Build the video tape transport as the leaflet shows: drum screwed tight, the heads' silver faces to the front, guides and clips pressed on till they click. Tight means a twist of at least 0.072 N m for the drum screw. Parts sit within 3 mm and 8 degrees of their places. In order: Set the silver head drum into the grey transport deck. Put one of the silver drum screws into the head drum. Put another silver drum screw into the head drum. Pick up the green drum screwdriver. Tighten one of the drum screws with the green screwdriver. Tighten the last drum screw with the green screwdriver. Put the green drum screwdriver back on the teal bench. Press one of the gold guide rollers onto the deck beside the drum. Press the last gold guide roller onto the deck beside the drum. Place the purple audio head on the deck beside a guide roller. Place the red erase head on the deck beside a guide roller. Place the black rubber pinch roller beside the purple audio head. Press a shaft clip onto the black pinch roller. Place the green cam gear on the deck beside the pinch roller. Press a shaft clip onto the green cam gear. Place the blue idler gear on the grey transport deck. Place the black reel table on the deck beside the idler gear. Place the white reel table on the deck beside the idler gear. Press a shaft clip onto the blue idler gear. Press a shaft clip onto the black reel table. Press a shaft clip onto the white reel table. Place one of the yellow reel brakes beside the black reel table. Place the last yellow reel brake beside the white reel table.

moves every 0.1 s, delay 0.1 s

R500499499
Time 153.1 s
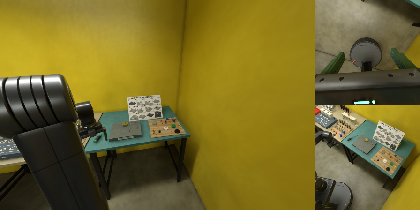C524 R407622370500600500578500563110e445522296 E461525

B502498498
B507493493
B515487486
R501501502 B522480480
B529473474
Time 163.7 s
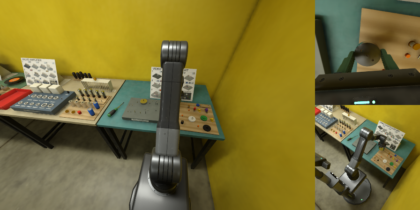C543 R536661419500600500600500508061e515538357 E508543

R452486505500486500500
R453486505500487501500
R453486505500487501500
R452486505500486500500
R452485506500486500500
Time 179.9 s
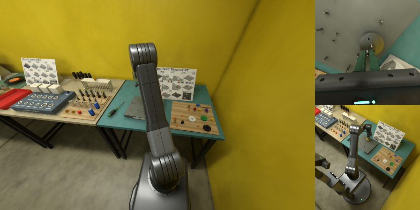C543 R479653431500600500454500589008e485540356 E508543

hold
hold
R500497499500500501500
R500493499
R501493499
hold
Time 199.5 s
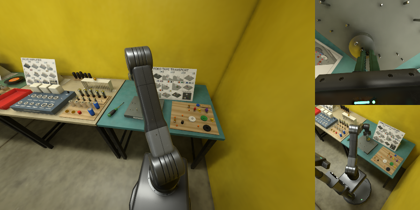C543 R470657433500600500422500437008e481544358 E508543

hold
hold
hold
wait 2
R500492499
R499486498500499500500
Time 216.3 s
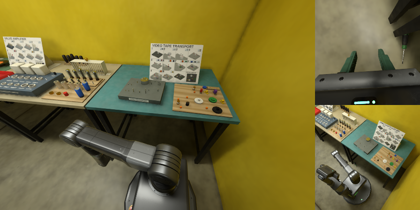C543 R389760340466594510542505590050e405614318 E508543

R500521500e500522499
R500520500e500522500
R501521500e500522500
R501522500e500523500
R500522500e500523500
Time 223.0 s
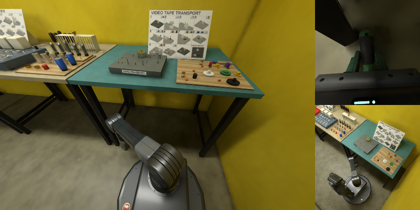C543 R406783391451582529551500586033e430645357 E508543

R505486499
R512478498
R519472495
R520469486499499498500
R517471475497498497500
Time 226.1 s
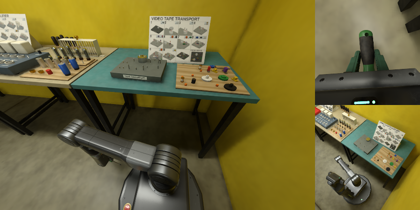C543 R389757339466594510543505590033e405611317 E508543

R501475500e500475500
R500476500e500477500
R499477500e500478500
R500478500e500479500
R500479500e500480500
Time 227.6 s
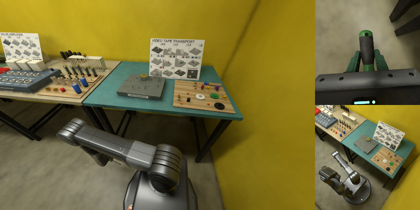C543 R389756339466594510543505590033e405610317 E508543

R501484500e500485500
R501484500e500485500
R500483500e500484500
R500483500e500484500
R500484500e500485500
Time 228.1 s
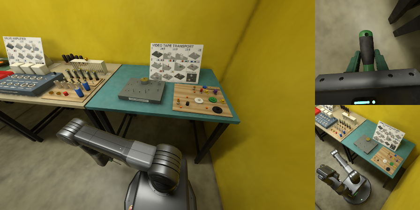C543 R389756339466594510543505590033e405610317 E508543

R501484500e500485500
R501484500e500485500
R500484500e500485500
R500484500e500485500
R500484500e500485500
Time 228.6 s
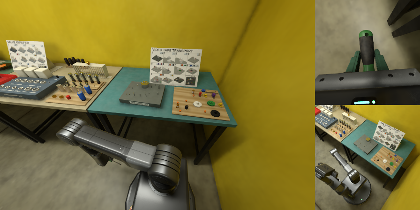C543 R389756339466594510543505590033e405610317 E508543

R501484500e500485500
R501484500e500485500
R500485500e499485499
R500482500e499483499
R501478500e500479500
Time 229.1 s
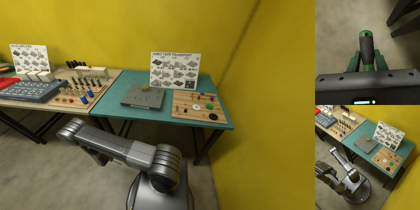C543 R389756339466594510543505590033e405610317 E508543

R501479500e500480500
R500479500e500480500
R500479500e500480500
R501479500e500481500
R501480500e500481500
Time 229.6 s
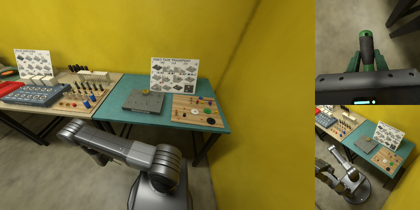C543 R389756339466594510543505590033e405610317 E508543

R500480500e500481500
R500480500e500481500
R500481500e499481499
R501481500e500482500
R501482500e500483500
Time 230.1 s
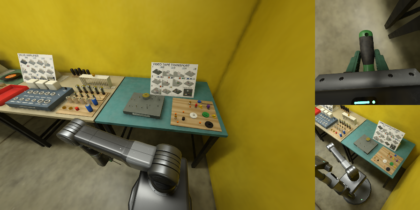C543 R389757339466594510543505590033e405610317 E508543

R501484500e499484499
R500487500e499488500
R501491500
R501494500
hold
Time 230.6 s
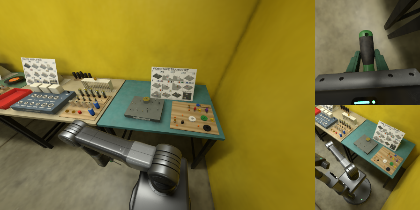C543 R389759339466594510543505590033e405613318 E508543

hold
hold
R496489500501497499500
R489478501501494497500
R483466502502492496500
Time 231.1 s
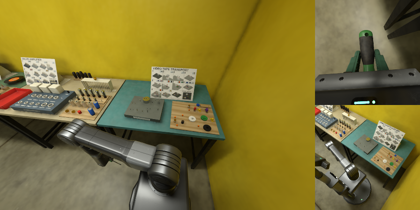C543 R388756339466594510541505591033e405610317 E508543

R479457502502490495500
R479452501501488494500
R482451501502488494500
R485450500502489495500
R487449499501489495500
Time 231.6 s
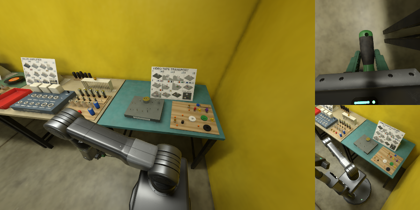C543 R378734340474596508523498597033e409588314 E508543

R489448498501488495500
R492448497501488495500
R495448496501489495500
R497447497501489495500
R500447498500489495500
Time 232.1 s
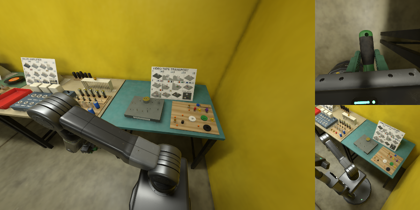C543 R372705339482598505501495600033e417565310 E508543

R502447499500489495500
R505448502500488495500
R508449505499488495500
R511450510498488496500
R514453516497488498500
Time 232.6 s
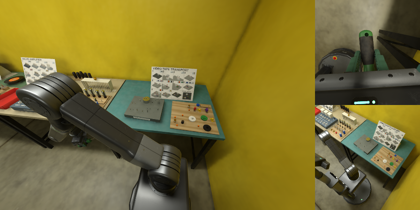C543 R374677339490599502478496597033e431547308 E508543

R516460525495488500500
R518467534494488502500
R518475540494489504500
R518480543494490506500
R519482544494489508500
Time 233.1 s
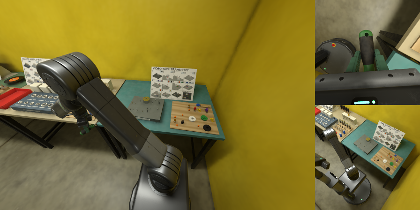C543 R382656354489599491456504590033e444537316 E508543

R520483544495489509500
R519487544496488509500
R517493544495486509500
R514503542494485508500
R512512539494485506500
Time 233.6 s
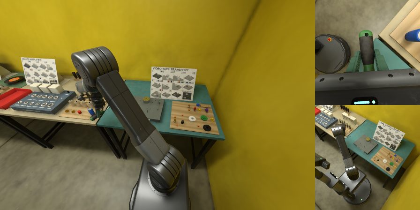C543 R392649379477594476436504577033e453539333 E508543

R511519535493485506500
R512523532493485506500
R514525530493485507500
R515524528493486507500
R514519522495489507500
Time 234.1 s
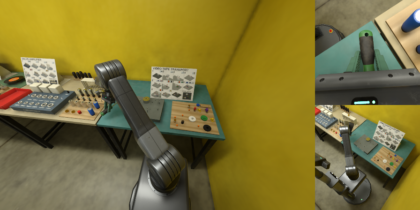C543 R399660398475587457416504555033e452558354 E508543

R511514514497492505500
R506513505499496503500
R502516500
R500513499500500500500
R501508499
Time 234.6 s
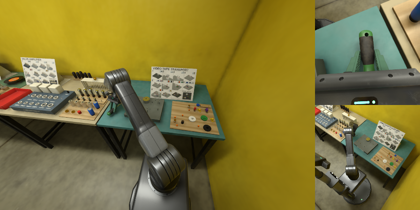C543 R403670405475582449410499543033e452570364 E508543

R501504499
R501502499
hold
hold
hold
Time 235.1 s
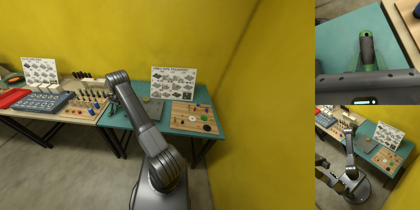C543 R403673405475582448410500543033e451572365 E508543

R501500499500500500517
hold
hold
hold
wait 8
R501496499506500497500
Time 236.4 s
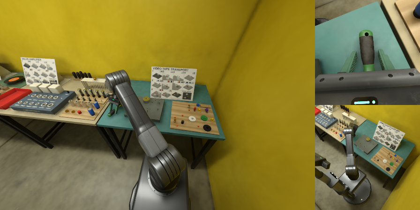C543 R403673405475582448410500543050e451572365 E508543

R501493500512500494500
R501492498515500493500
R500496497515500493500
R499498496515499493500
R499499496515499493500
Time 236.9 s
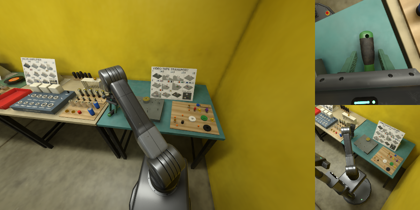C543 R403671405483593466410500543050e449563357 E508543

R499499495515500493500
R499500495514500493500
R499500495514500493500
R499499496514500494500
R499498496509499497500
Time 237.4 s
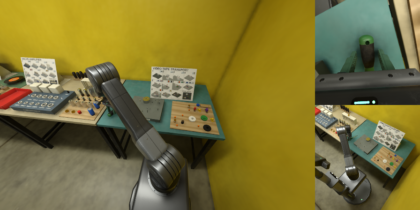C543 R402671403497600492410501543050e445556346 E508543

R500499498
hold
hold
R501503500500501500500
R501507500
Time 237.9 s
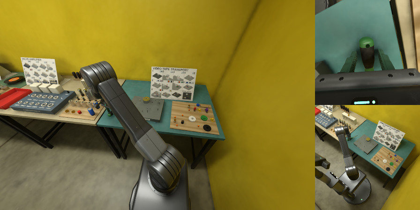C543 R402671402500600500409500542050e444554343 E508543

R501507500
R501504499
R501501499
R501500499
R501499499500500500460
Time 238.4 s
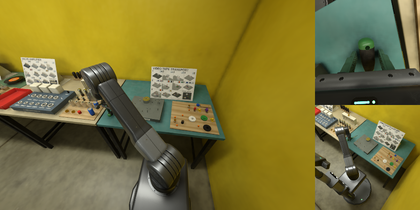C543 R402674402500600500410500543050e443556344 E508543

R501499499500500500460
R501499499500500500460
R500499499500500500462
hold
hold
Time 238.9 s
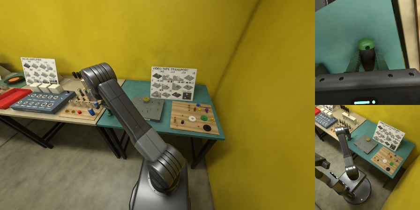C543 R402674402500600500410500543033e443556344 E508543

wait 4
R501492499
R501485499
R501477500
R501472500
R501475499
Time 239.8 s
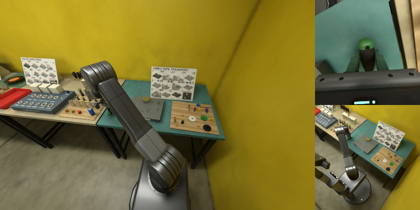C543 R402669402500600500410500543033e445553343 E508543

R501483499
R501492499
R501497499
hold
R501499499501500500500
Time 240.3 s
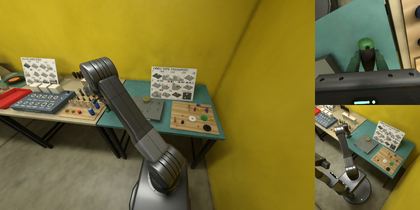C543 R402661403500600499410500543033e447549341 E508543

hold
hold
R500494501497507502500
R501490503494513503500
R502489504493515504500
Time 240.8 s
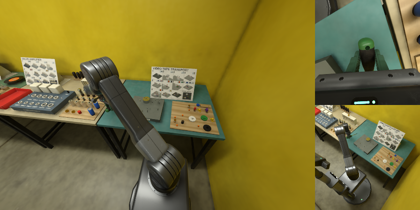C543 R402660403498600497413500549033e447549341 E508543

R501489504494516505500
R500488504494516505500
R500488504494515505500
R500489505495515506500
R501489504495516506500
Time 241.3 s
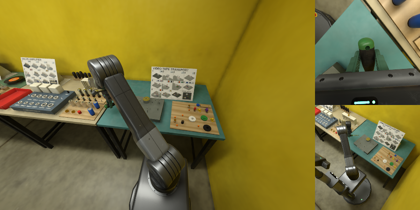C543 R402654406486598487431500573033e452549345 E508543

R501488504495516506500
R500488505495515507500
R500489506496515507500
R500489506497516507500
R500488505497516507500
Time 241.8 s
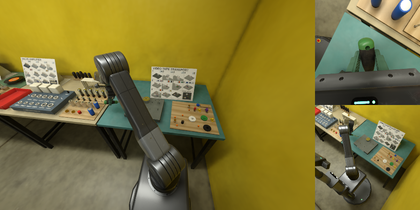C543 R402649409470594485456500590033e457546347 E508543

R501488506497516507500
R500488507498515508500
R500488507499515508500
R501489507499516508500
R501489508499516508500
